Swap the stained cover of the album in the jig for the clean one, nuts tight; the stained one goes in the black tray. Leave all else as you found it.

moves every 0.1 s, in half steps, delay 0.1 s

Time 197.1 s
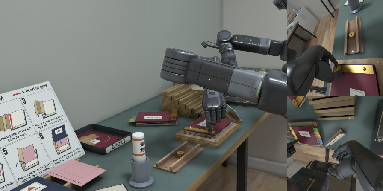C515 R592579600515512402486599510026t516526625i521567626m504567625r488568621l473569610e662560619 L551609527501600500508500600011t516473625i516436625m507457568r490459560l479460555e523545486

L500498498500450502500t500503500i500497500e493500486
L500498498502428502500t500505500i500495500m500500502r500500502l500500501
L500498498502410500500t499503500r500501503l500500503e481504465
L500500496500400498500i499497500m499500505l500500504
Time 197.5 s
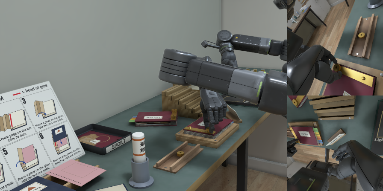C515 R592579600515512402486599510026t516526625i521567626m504567625r488568621l473569610e662560619 L551609527499600501466499594018t516477625i516431625m507457569r490459561l479460555e520546481

L500498498500396500500r500500502l501501502e473504438
L502498498502396500500m500500502r500500502l500500502e475498428
L502498498502394500500m500500502r500500502l500500501
L500498496502396500500r500500502e482492413
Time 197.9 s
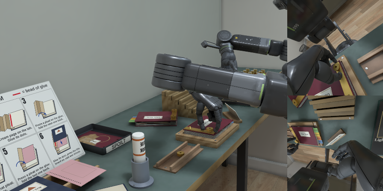C515 R592579600515512402486599510026t516526625i521567626m504567625r488568621l473569610e662560619 L551609527499600500409499542020t515478625i515429625m506457573r490460565l478461559e514546466

L500498496502396500500
L500498498502396500500e496478412
L500498498502394500500
Re498498500 L500498496502398500500e513452427
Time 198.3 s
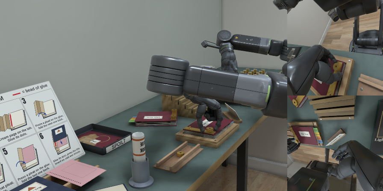C515 R592579600515512402486599510026t516526625i521567626m504567625r488568621l473569610e662561619 L551609527499600500403499475019t515478625i515429625m506457574r490460566l478461559e512543451

L502498496502404500500
L502496498502412500500m500499500e536410477
L502496500502438498500
L502496500502466498500
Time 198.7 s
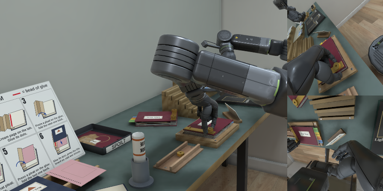C515 R592578600515512402486599510026t516526625i521567626m504567625r488568621l473569610e662560619 L551609527499600500448500414020t515477625i515429625m506457574r490460566l478461559e519525440

L502500498500478500500
L500498498500480500500
L502498498500482500500
L500498498500482502500
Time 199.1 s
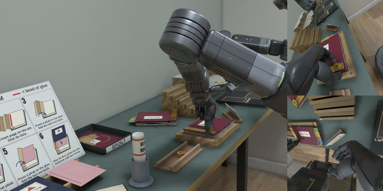C515 R592579600515512402486599510026t516526625i521567626m504567625r488568621l473569610e662560619 L551609527500600500464500407020t515477625i515429625m506456574r490460566l478461559e525516444

L500498498500480502500e543444535
L502498496500480500500e530464522
L502498496500482498500e511488507
L502500496500482498500
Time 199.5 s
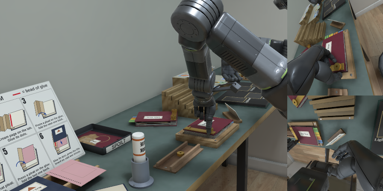C515 R592579600515512402486599510026t516526625i521567626m504567625r488568621l473569610e662560619 L552609527499600500476500403020t515477625i515429625m506456574r490460566l478461559e531508448

L502500498500478500500
L500500498500458500500e441582460
L498498498502440500500e440596470
L498496498502428502500
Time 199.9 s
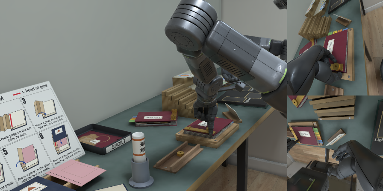C515 R592579600515512402486599510026t516526625i521567626m504567625r488568621l473569610e662560619 L552609527500600499496499400020t515477625i515429625m506456574r490460566l478461559e524516444

L500496500500414502500
L502498500500402500500
L502498500500396500500e518488611
L500500498500394500500e535478620
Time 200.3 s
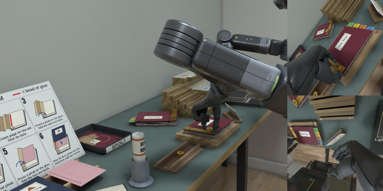C515 R592579600515512402486599510026t516526625i521567626m504567625r488568621l473569610e662560619 L552609527500600501563500423020t515477625i515429625m506456574r490460566l478461559e521524458

L500500498500394500500
L500500496498394500500
L502500496498394500500e537504588
L502500496498396500500
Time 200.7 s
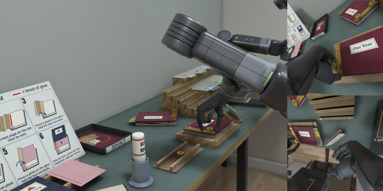C515 R592579600515512402486599510026t516526625i521567626m504567625r488568621l473569610e662560619 L551609527500600501600500491020t515477625i515429625m506456574r490460566l478461559e528523479

L502500496498410500500e526506552
L500500496500430500500e523498534
L500498496500452500500
L502498498500472500500t500496500i500503500
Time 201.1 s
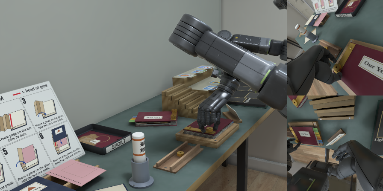C515 R592579600515512402486599510026t516526625i521567626m504567625r488568621l473569610e662560619 L551609527499600501587500550020t515477625i515429625m506456574r490460566l478461559e532523487

Lt500493500i500505500
L500498496500502500500i500505500
L500498496500512500500t500495500i500506500
L500498496500522500500t500495498i500505499
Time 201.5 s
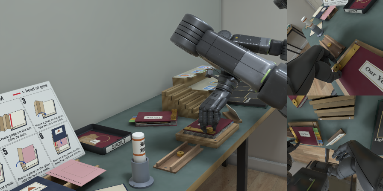C515 R592579600515512402486599510026t516526625i521567626m504567625r488568621l473569610e662560619 L551609527499600500583500555012t515472625i515433626m506456574r490460566l478461559e532524487

L500498496500542500500t501485495i502513496m500500498r500500498l501500498
L500498498500566500500t501487496i502510496m500500497r500500497e494484474
L500498498500586500500t501483494i503515494m500500497r500500497l501500497
L500496496500598500500t502475491i504523491m500500497r500500497
